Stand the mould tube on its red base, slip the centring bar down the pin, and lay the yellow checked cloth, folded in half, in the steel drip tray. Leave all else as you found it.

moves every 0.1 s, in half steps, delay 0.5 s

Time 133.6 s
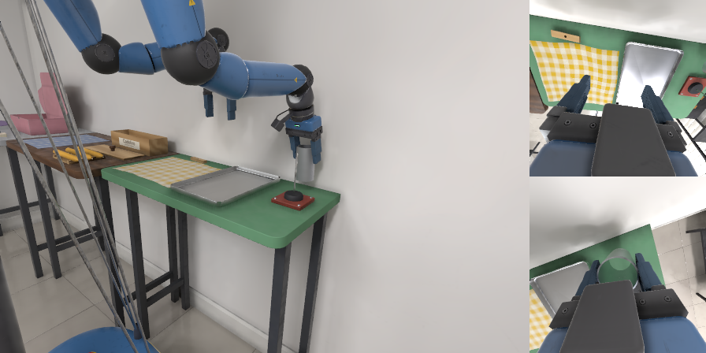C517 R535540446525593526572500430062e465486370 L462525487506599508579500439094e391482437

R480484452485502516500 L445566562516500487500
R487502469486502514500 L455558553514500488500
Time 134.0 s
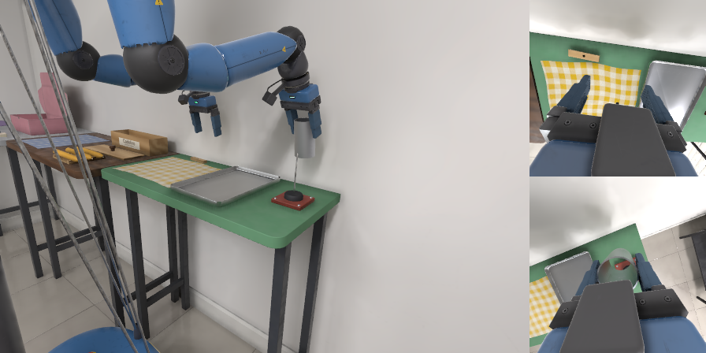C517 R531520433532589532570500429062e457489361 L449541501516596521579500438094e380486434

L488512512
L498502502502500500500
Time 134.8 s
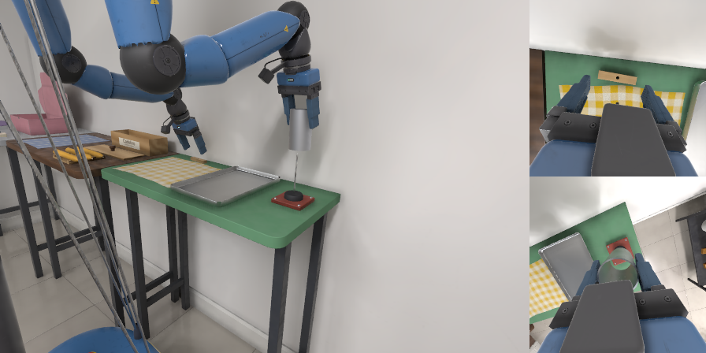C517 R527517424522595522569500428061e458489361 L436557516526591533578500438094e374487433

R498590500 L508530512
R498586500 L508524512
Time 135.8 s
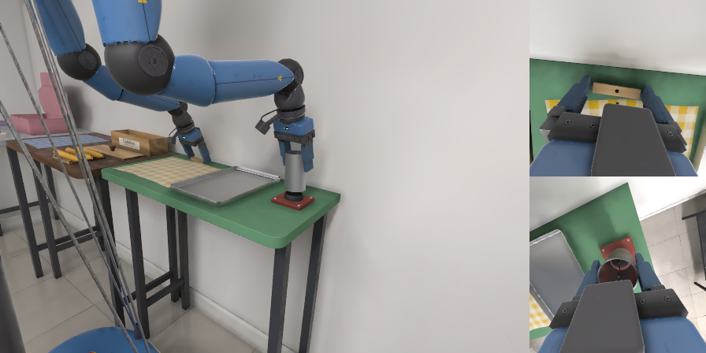C517 R526547424522595522570500428061e454489358 L439568520527591533578500437094e379485441

L500500500500500500490
L500500500500500500490
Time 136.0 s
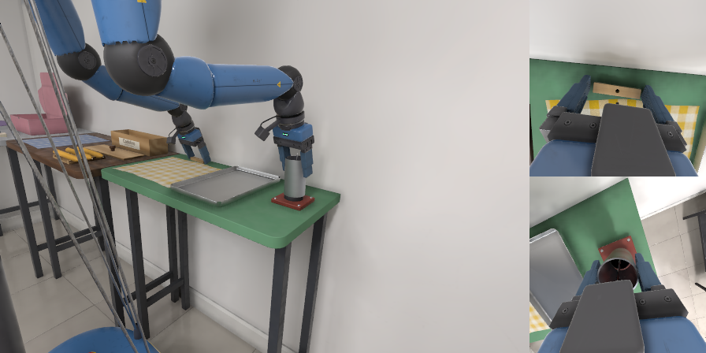C517 R526550424522595522570500428061e454489358 L439568520527591533577500437094e379485441

L500500500500500500490
hold
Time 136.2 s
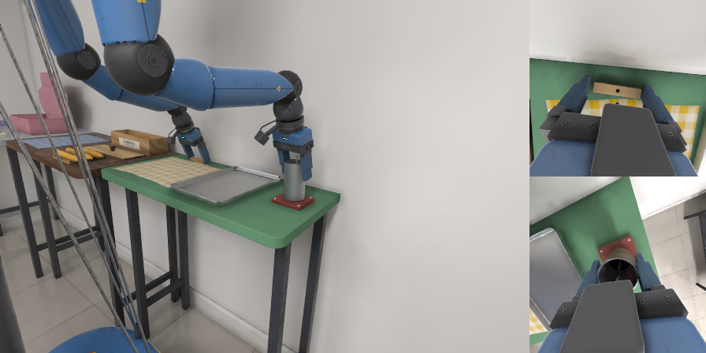C517 R526551424522595522570500428061e455489358 L439567520527591533577500436086e379485441

hold
hold
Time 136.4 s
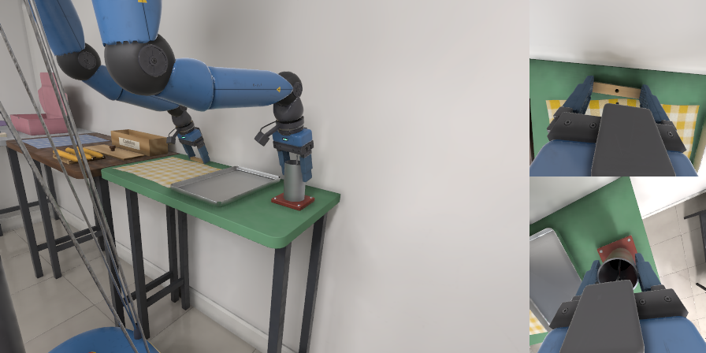C517 R526551424522595522570500428061e455489358 L439567520527591533577500436083e379485441

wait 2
R500502500500500500533 L498480498
L499458492
L514440476500504500500
R500500498 L534432455500512500500
R497482495 L558446433500518500500
R491458492500500500475 L577466418500524500500
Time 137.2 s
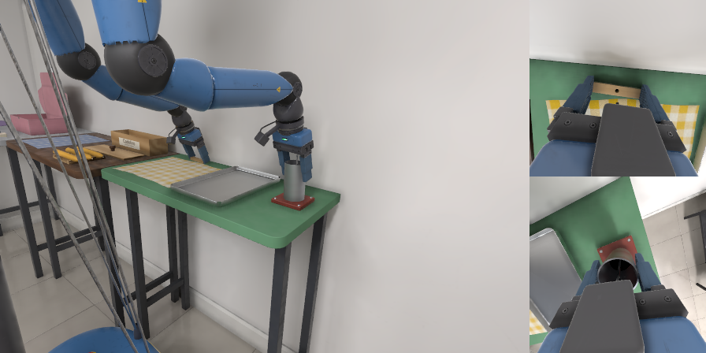C517 R526551424522595522570500428061e455489358 L439567520527591533577500436083e379485440

R480438486 L584476411500526500500
R465428480502496498500 L584478409498526500500
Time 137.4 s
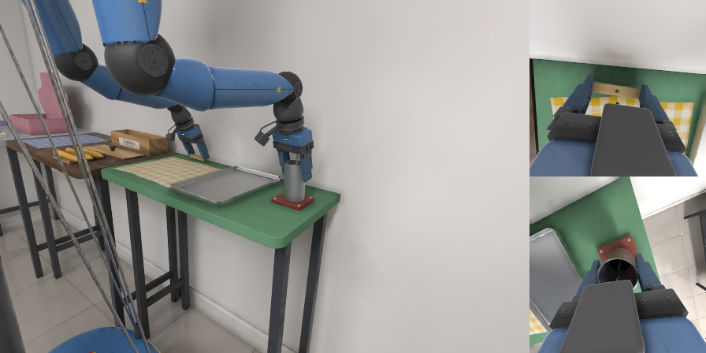C517 R526551424522595522570500428061e455489358 L440559518527591532576500436083e377486437

R434450473507490495500 L585476407498526498500
R402478469512482492500 L584474409498526498500
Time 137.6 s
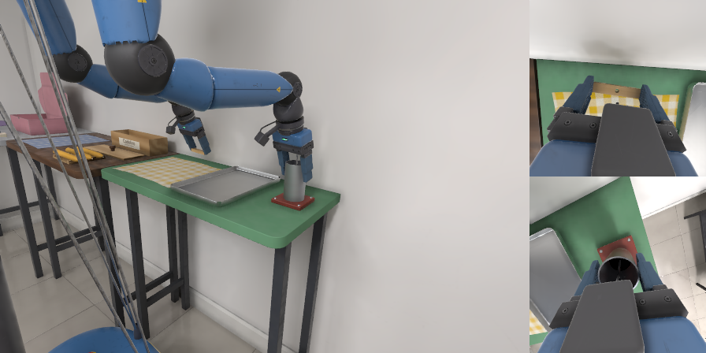C517 R526550424522595522570500428086e454489358 L446553511529591531572500431083e376487433

R384498468514478490500 L582474408500526500500
R382506468514478490500 L584474409500526500500
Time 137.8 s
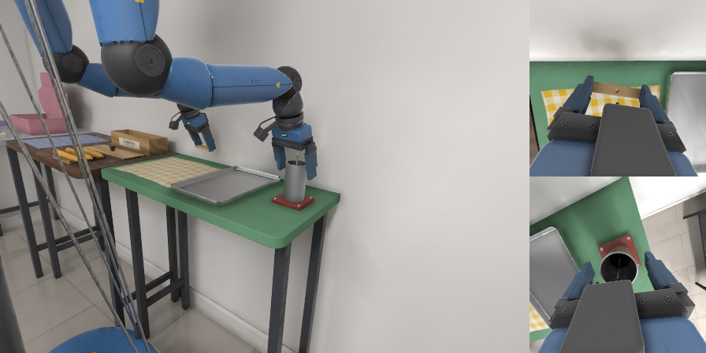C517 R525545423522595522570500428094e452489356 L453551503531591529567501426083e377487431

R390508469512478490500 L585476407498526500500
R403506473512480492500 L584476409498526500500
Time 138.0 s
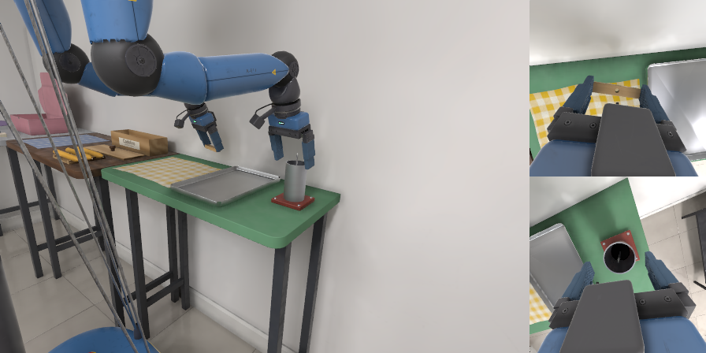C517 R520538421523595524571501430087e447490351 L462549493534591525559501420083e379487430

R430506482509486493500 L584478411500526500500
R455504488507492497500 L584476411500526500500
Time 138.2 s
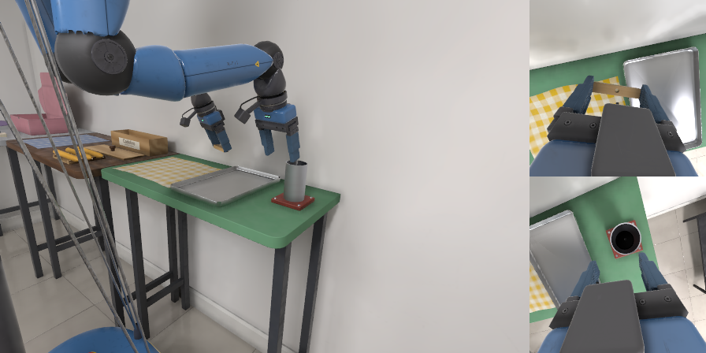C517 R505537416524592531577501437051e437488340 L473545481537591521549501413083e382486429

R477502494 L584474411498526500500
R492502499502498500500 L582474410498526500500
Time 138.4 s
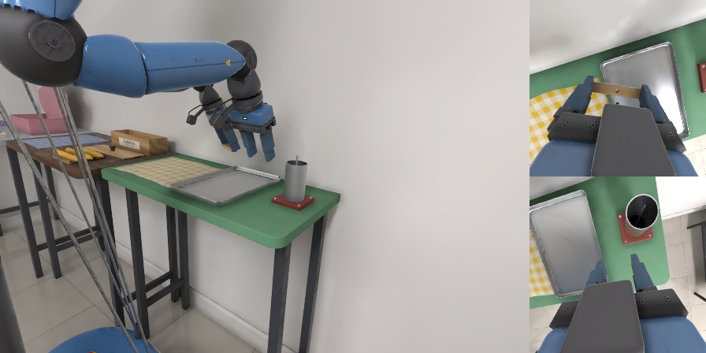C517 R495537414525590536581501442047e429484328 L480543473538591519543501410083e387485428

R500500502500498500500 L582476410498526498500
L582476410500526498500
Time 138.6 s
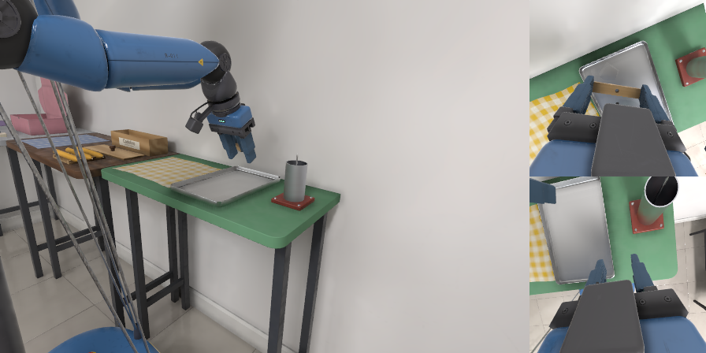C517 R486538411525588541585500447047e427481319 L489541463540591515534501406083e393484427

L575476417500524500500
L565478428500520500500
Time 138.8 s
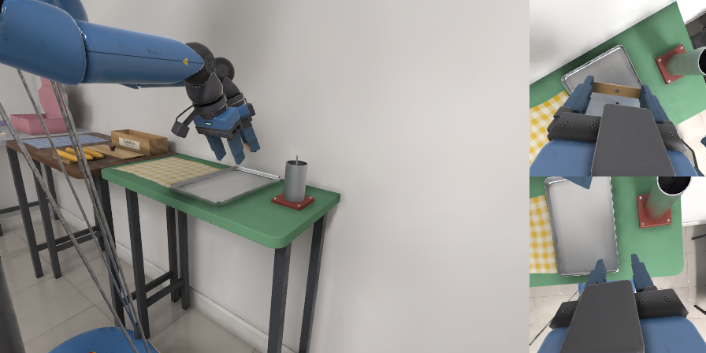C517 R482538410525587543586500449047e427479316 L501537451541591510522500402083e399481426

L548484445498514500500
L530490465498510500500
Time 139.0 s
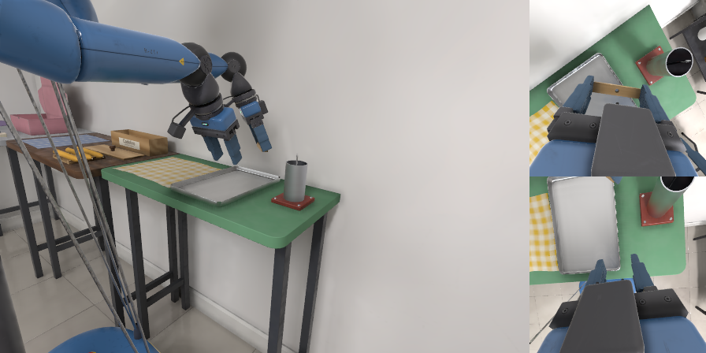C517 R481538410525586544587500450047e427479316 L508535443542591506514500401083e407478424

L515494484
hold
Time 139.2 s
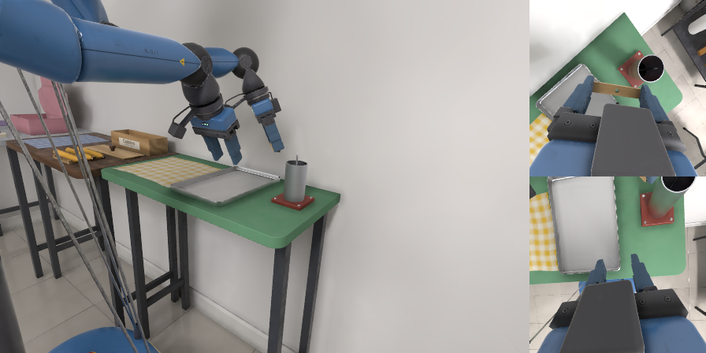C517 R481538410525587543587500450047e427479316 L519532431542591502503500400083e415473422

hold
hold
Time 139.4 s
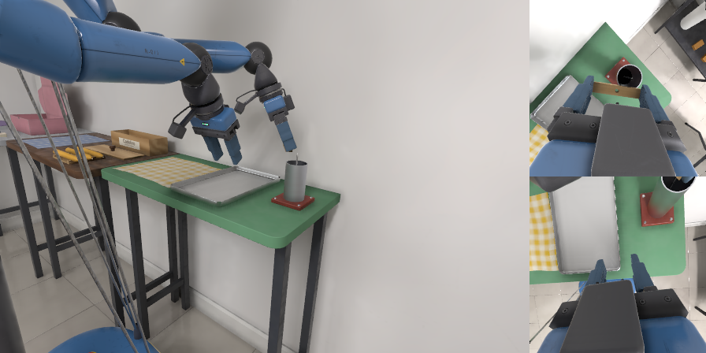C517 R482538410525587543587500450047e427479316 L524531426542591500498500400083e420468421

L502508500
L506518499
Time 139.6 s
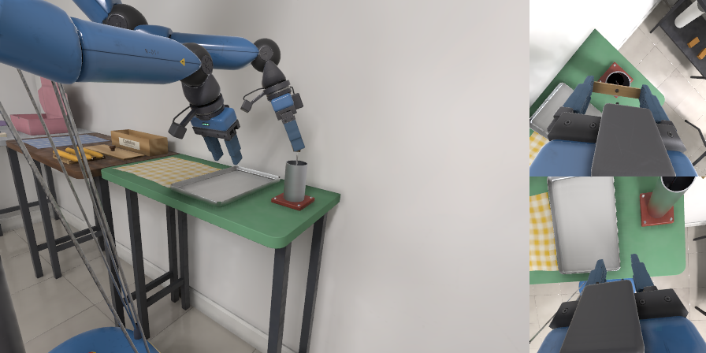C517 R482538410525587543587500450047e427479316 L526530423542591498495500400083e422467420

L504520499
L502518498
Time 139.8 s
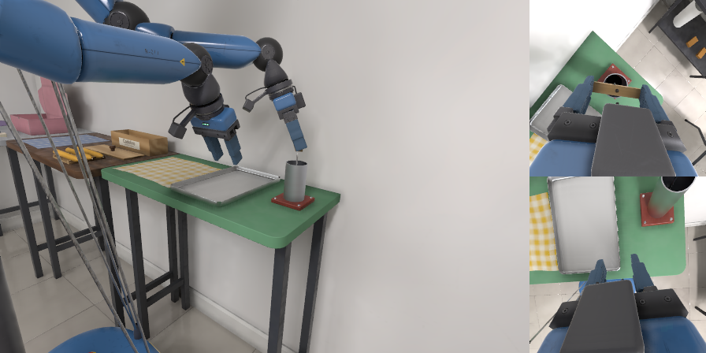C517 R481538410525587543587500450047e427479316 L526530423542591497495500400083e422467420

L500520500
L500522500
